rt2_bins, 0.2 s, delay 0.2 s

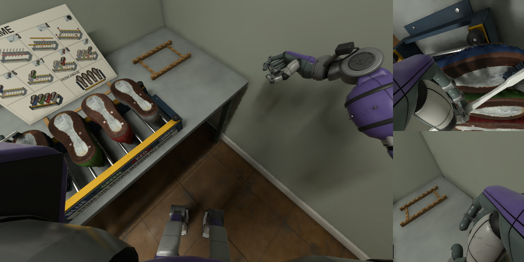R 544 -182 193, -13 81 -57, 99 12 -5, 13, tips 17 27 107, 17 67 108, 6 44 74, -10 40 66. L 225 546 179, 79 -59 -18, 45 35 82, 0, tips 16 -38 124, 22 -52 125, 4 -52 125, -13 -52 121. Base. Head 6 63. Camera 131 6 536, 45 5 -89, 10 -100 0

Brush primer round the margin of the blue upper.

0 128 128 128 128 128 128 221 128 128 128 128 128 128 128 128 128 128 128 128 131 117 129 128 128 128 255 128 128 128 128 128 128 128 128 128 128 128 128 128 128 128 128 128
